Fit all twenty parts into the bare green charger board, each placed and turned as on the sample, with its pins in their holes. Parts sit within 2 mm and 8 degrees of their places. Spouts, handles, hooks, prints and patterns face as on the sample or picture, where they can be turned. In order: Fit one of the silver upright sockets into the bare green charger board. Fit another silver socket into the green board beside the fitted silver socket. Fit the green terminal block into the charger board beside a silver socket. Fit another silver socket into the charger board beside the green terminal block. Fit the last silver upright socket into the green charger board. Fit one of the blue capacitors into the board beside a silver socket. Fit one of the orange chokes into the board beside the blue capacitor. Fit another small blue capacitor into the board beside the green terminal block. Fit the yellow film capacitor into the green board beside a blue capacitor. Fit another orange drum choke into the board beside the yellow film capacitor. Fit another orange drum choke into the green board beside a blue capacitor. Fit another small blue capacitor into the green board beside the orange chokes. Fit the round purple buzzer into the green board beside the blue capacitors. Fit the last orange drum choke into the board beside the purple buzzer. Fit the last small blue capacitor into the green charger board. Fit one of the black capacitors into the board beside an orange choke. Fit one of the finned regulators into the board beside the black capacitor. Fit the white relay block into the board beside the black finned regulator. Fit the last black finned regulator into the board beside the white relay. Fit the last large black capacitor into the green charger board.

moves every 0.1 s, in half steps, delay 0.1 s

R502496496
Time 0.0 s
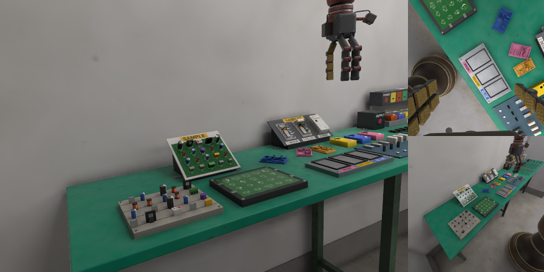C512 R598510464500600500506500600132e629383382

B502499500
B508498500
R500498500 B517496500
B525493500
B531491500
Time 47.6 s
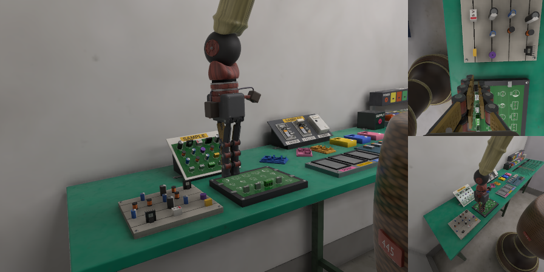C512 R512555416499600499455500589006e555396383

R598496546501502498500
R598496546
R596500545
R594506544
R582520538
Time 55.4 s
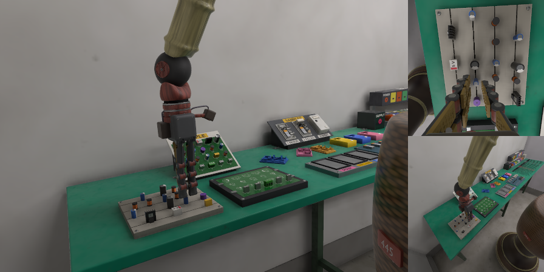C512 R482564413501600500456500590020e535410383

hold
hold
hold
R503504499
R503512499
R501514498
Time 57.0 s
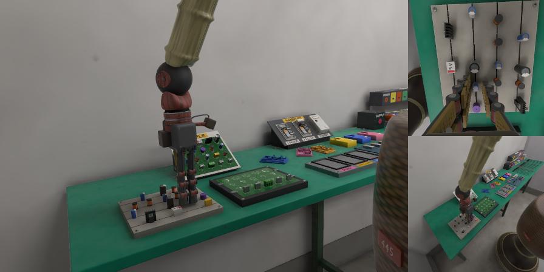C512 R482569413500600500456500590017e534413384

hold
hold
hold
hold
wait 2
R503482499
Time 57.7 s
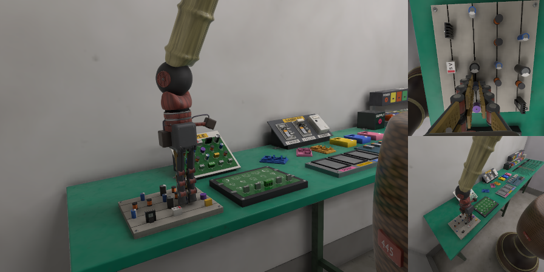C512 R482569413500600500456500590009e534413384

R504466500
R511452501
R523448507500496500500
R552458521500492500500
R582474533500488500500
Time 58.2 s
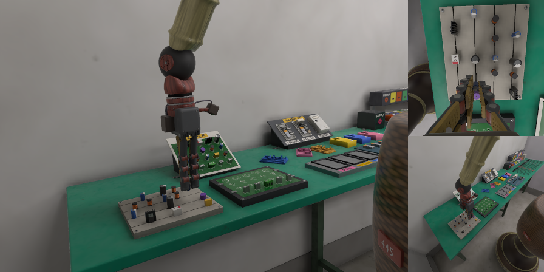C512 R485559415500600500454500589009e538407383

R599490540500484500500
R601496543500484500500
R597506539501484498500
R583514534501486498500
R556526521501490498500
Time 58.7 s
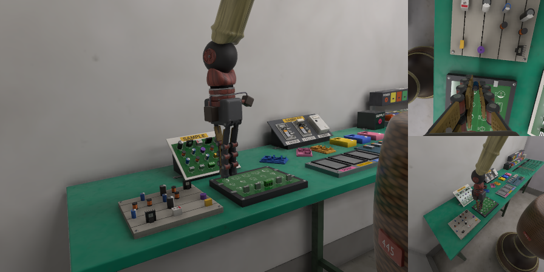C512 R511559426499600500442500581009e552401389

R530532511
R512526503
R504514500
R502504496
R502498496
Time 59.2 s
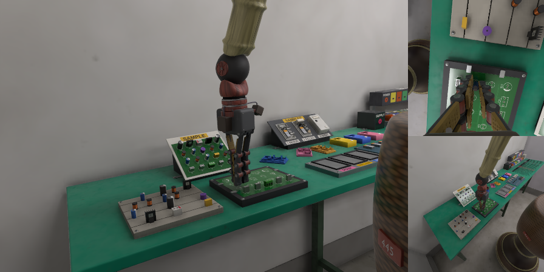C512 R516566429500600500440500580009e553404394

hold
hold
hold
R501500498500498500500
R503502499
R503504499
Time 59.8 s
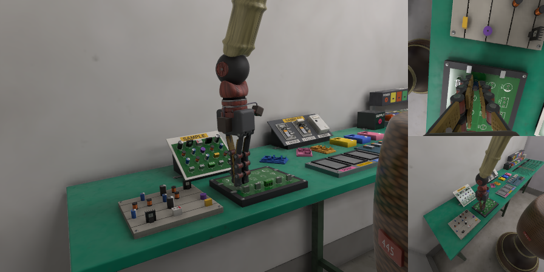C512 R516566428500600500439500579009e553405394

R501504498
R501506498
R501506498
hold
hold
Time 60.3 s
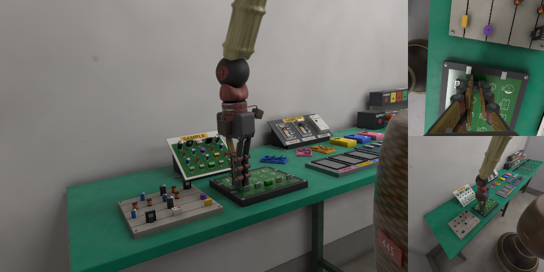C512 R516568429500600500439500579009e552406395

R501496498
hold
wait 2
R503496499500500500506
hold
hold
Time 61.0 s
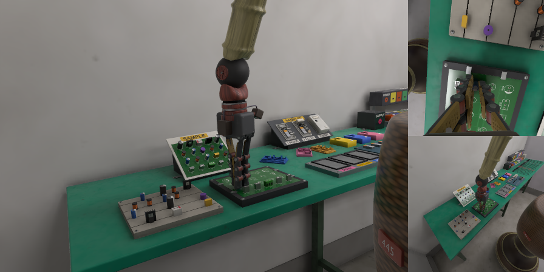C512 R516568429500600500439501579009e552406395

hold
hold
hold
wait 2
R502486496
R502472496
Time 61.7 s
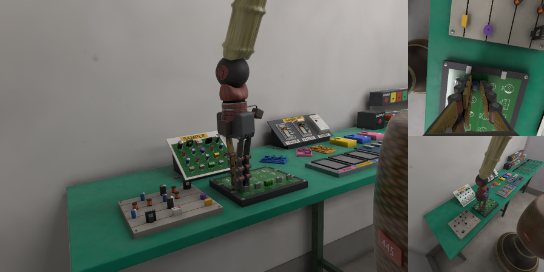C512 R516568429501600500439501579015e552406395

R499454497502500501500
R493446496500502500506
R466454492500506500500
R436470489500508500500
R411484485500512500500
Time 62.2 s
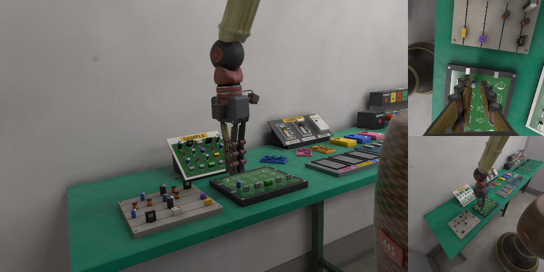C512 R511557428500600500441500581018e554400390

R401492485500514500500
R398498481500514500500
R402504481499514502500
R414514484499512502500
R431526486499510502500
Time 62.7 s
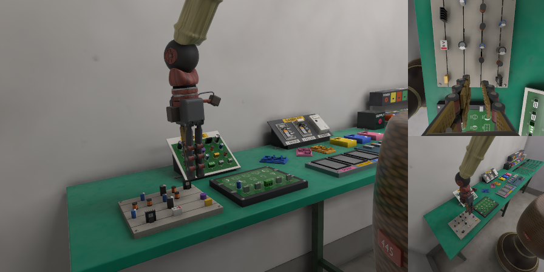C512 R484557423501600500452500588021e541406386

R456532490501508503500
R480532495501504503500
R495522497
R501512498
hold
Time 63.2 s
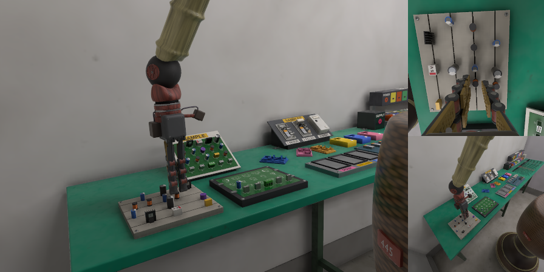C512 R476565422501600500456500590021e533414387

hold
hold
R503506499500494500500
R503512499500490500500
R502516496500492500500
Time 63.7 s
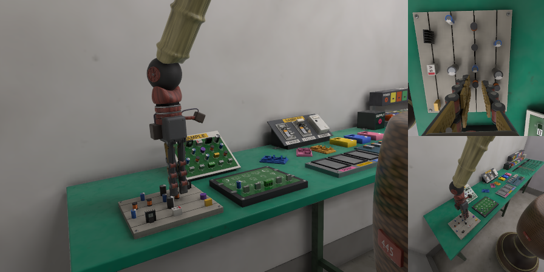C512 R476567422500600500453500588021e532415387

R501512498500494500500
hold
R501498498
hold
R504496497502500501486
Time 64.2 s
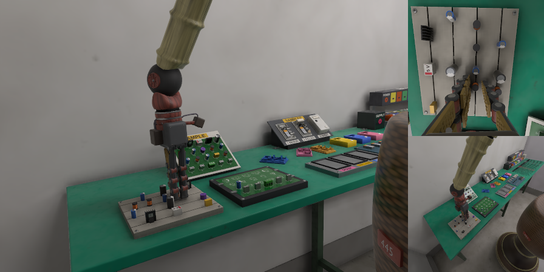C512 R476569422501600500450501587021e531418388

R503496499
R501498498
hold
hold
hold
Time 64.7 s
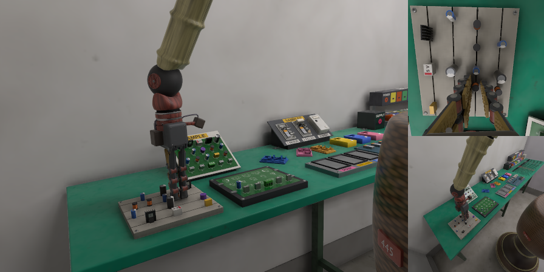C512 R476570422500600500450500587013e531418388

hold
hold
hold
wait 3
R503484499
R503470499
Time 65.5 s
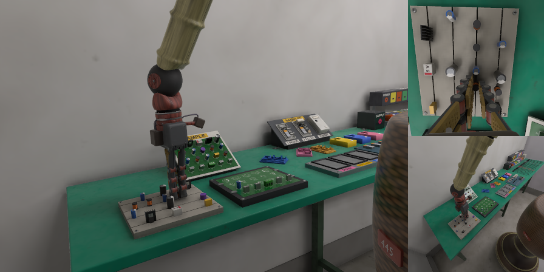C512 R476570422500600500450500587009e531418388

R507456499
R518452500
R541458507500504500500
R567470513498506499500
R588484516498508499500
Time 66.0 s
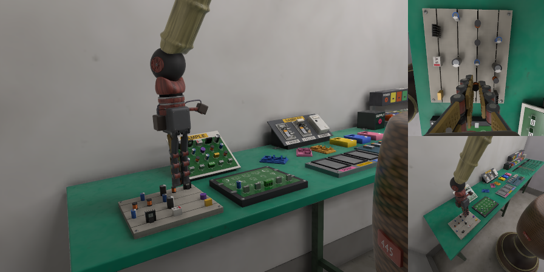C512 R480560423500600501451499587009e537410386

R596490518500508500500
R600496518500508500500
R600496518501508498500
R600500518501508498500
R596502518501508498500
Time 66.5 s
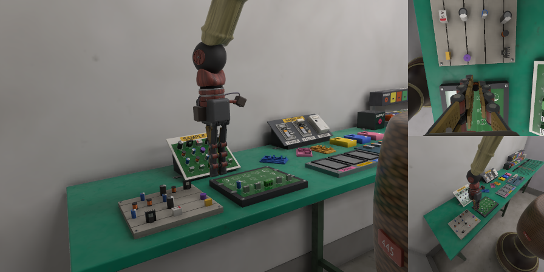C512 R505558428500600500458500591009e550402390

R583508516501508498500
R565518512501506498500
R538526505
R516528499
R504522497
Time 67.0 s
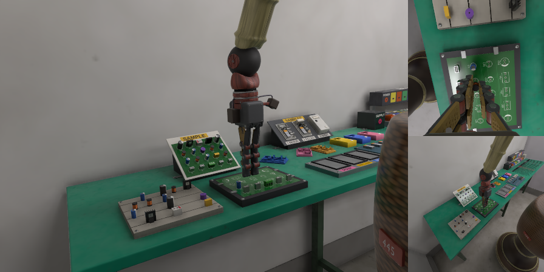C512 R524562432500600500463500593009e558402395

R501510498
R501502498
hold
hold
hold
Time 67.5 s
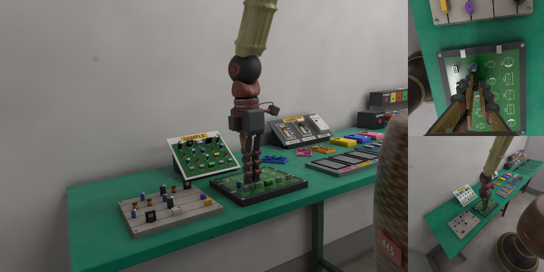C512 R525566432500600500463500593009e557404397

R501498498
R501502498
R501504498
R503504499
R503504499
R504504497
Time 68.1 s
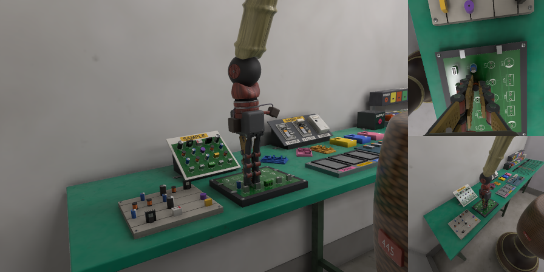C512 R524568432500600500463500593009e556405397

R502502496
hold
hold
R503500499500498500506
hold
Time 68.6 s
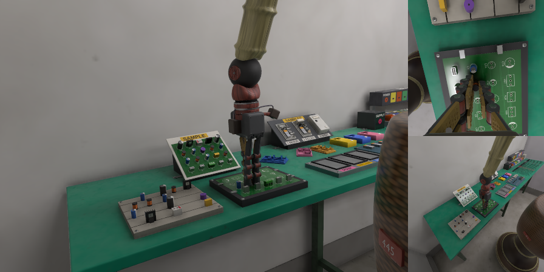C512 R524568432500600500463500593009e556406397

hold
hold
hold
hold
hold
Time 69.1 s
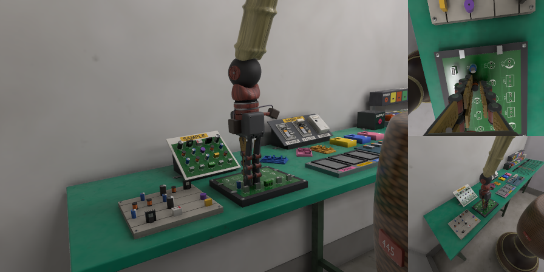C512 R524568433500600500462500593015e556406398

hold
hold
hold
R502486496
R502468496
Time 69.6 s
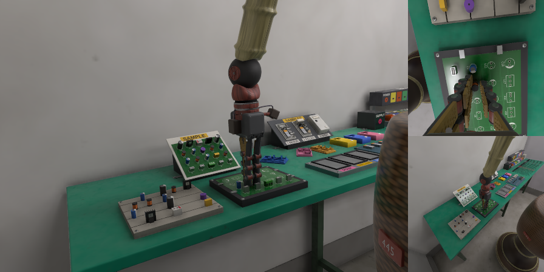C512 R524568433500600500462500593015e556406398

R499448497
R491440496500500500506
R461452488
R432472480500498500500
R407486476500496500500
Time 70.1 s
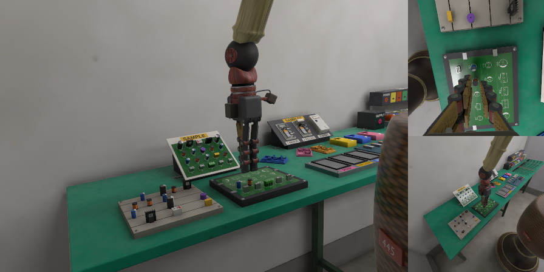C512 R521557431500600500462500593015e558399392

R397492474
R396496471500496500500
R396496471499496502500
R396498471499496502500
R395500473499496502500
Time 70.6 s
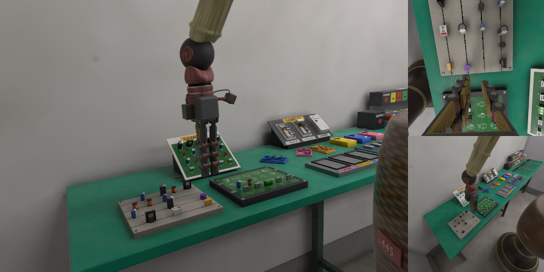C512 R493556424501600500459500591021e545403387

R405512476
R418522480499498502500
R447530485
R473530491501498503500
R494524495
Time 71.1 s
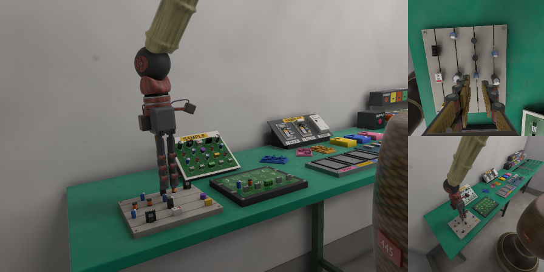C512 R470561419502600500457501590021e531414384

R499514497
hold
hold
hold
R503506499
R503512499
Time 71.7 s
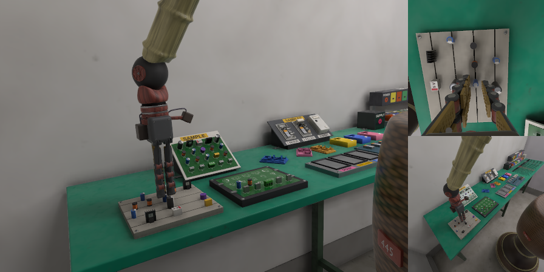C512 R468565418501600500456500590021e529417385

R504516497
R501512498499498502500
R504506497
R503498499
hold
